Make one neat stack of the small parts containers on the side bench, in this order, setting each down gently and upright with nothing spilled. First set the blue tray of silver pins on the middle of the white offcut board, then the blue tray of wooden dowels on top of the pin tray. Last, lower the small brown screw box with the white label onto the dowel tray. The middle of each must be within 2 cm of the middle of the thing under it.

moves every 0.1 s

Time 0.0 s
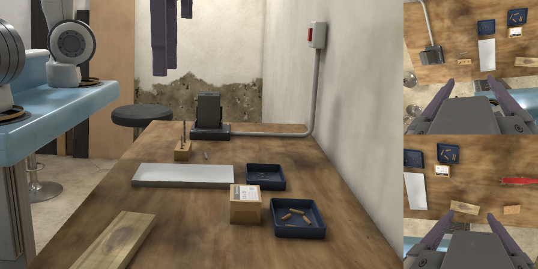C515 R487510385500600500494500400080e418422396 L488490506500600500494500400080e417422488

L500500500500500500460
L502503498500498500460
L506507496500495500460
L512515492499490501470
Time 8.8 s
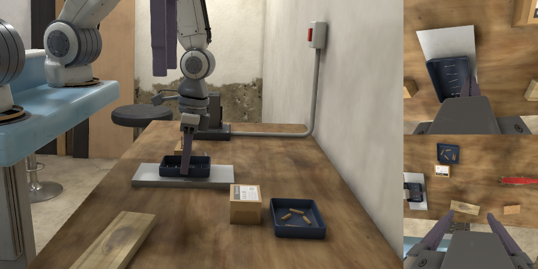C515 R487510385500600500494500400080e418422396 L489578463488599501496501400002e474445470

L500502500500500500516
hold
hold
hold
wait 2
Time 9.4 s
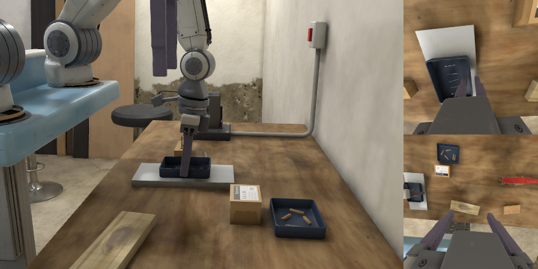C515 R487510386500600500494500400080e418422396 L489578463488599501496501400018e474445470

L500490500
L501480499
L506470497
L513468493500501500500
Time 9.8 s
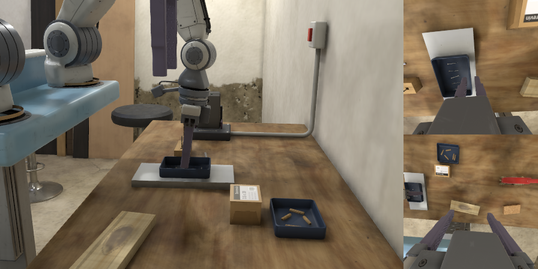C515 R487510386500600500494500400080e418422396 L490571463488599501497501400018e471441471

L529475485
L542486477500501500503
L554495471500501501500
L559500468
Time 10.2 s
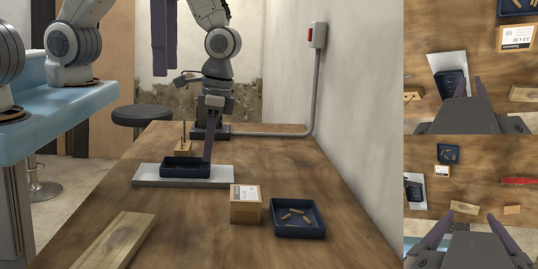C515 R487510385500600500494500400080e418422396 L504566455488599501495501400021e471442470

L562501467499501500500
L563501467
L563501466499501499500
L563501466
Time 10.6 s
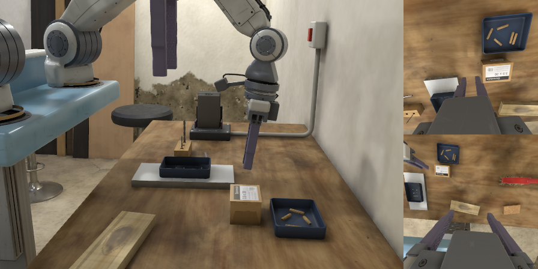C515 R487510386500600500494500400080e418422396 L526566444487599501494500400021e481454465

L560506468
L555511471500501499500
L542515478
L529515484
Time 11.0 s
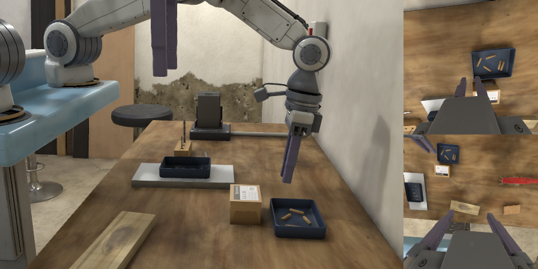C515 R487510385500600500494500400080e418422396 L543570435487599501493501400021e490472460

L516510492499500499500
L507505496
hold
hold
hold
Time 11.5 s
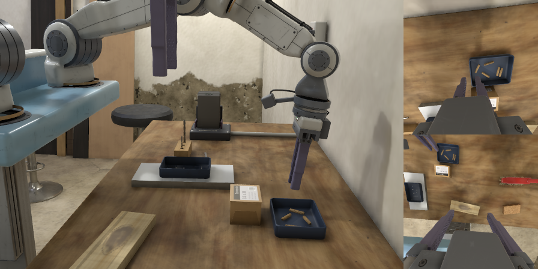C515 R487510385500600500494500400080e418422396 L546572434488599501493500400021e493478459

hold
L500505500
L500511500
L499520500
L500523500500499500500
